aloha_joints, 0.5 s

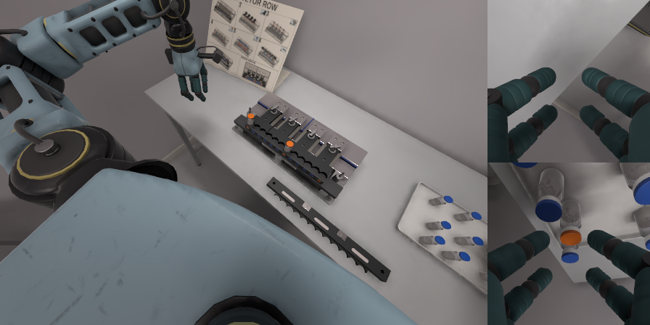R joints 113 99 -122 97 -109 56 122, 450 -591 90, 42 -21 -88, 46 89 0, 29, tips 18 -23 131, 19 23 131, -19 23 131, -19 -23 131. L joints 85 86 -74 118 -85 99 -120, 387 368 195, 0 0 -100, -89 -46 0, 20, tips 19 18 131, 19 -18 131, -19 -18 131, -19 18 131. Torso joints 692. Base. Camera 105 32 551, 38 23 -90, 52 -86 0
[1.476, 1.498, -1.291, 2.068, -1.489, 1.734, -2.090, 0.18, 0.019, 0.018, 0.131, 0.019, -0.018, 0.131, -0.019, -0.018, 0.131, -0.019, 0.018, 0.131, 1.964, 1.728, -2.137, 1.687, -1.903, 0.972, 2.125, 0.26, 0.018, -0.023, 0.131, 0.019, 0.023, 0.131, -0.019, 0.023, 0.131, -0.019, -0.023, 0.131, 0.692, 0.000, 0.000, 0.000]

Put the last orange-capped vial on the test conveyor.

[1.476, 1.499, -1.290, 2.069, -1.488, 1.734, -2.090, 0.18, 0.018, 0.018, 0.131, 0.019, -0.018, 0.132, -0.019, -0.018, 0.131, -0.019, 0.018, 0.131, 1.919, 1.597, -2.191, 1.543, -1.826, 0.863, 2.117, 0.26, 0.018, -0.023, 0.131, 0.019, 0.023, 0.131, -0.019, 0.023, 0.131, -0.019, -0.023, 0.131, 0.692, 0.000, 0.000, 0.000]
